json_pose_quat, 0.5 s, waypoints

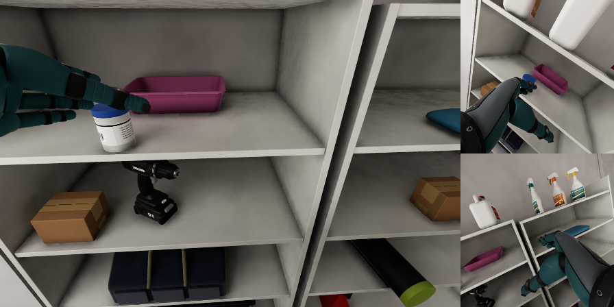R 362 -88 177, 17 91 -38, 92 -1 38, 96, tips 15 -12 123, 21 106 124, 4 106 125, -13 107 122, -28 104 102. L 221 334 174, 92 2 -40, 1 -100 -3, 96, tips 15 12 123, 21 -106 124, 4 -106 125, -13 -107 122, -28 -104 102. Camera 119 60 244, 65 57 -50, 66 -75 0
{"right": {"position": [0.362, -0.088, 0.177], "rotation": [0.259, -0.510, -0.655, -0.494], "gripper": 0.096, "thumb": [0.015, -0.012, 0.123], "index": [0.021, 0.106, 0.124], "middle": [0.004, 0.106, 0.125], "ring": [-0.013, 0.107, 0.122], "little": [-0.028, 0.104, 0.102]}, "left": {"position": [0.221, 0.334, 0.174], "rotation": [0.015, -0.837, 0.002, -0.548], "gripper": 0.096, "thumb": [0.015, 0.012, 0.123], "index": [0.021, -0.106, 0.124], "middle": [0.004, -0.106, 0.125], "ring": [-0.013, -0.107, 0.122], "little": [-0.028, -0.104, 0.102]}}

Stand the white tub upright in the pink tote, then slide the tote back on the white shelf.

{"right": {"position": [0.363, -0.088, 0.177], "rotation": [0.258, -0.510, -0.655, -0.494]}, "left": {"position": [0.226, 0.456, 0.116], "rotation": [0.141, -0.852, -0.235, -0.446]}}
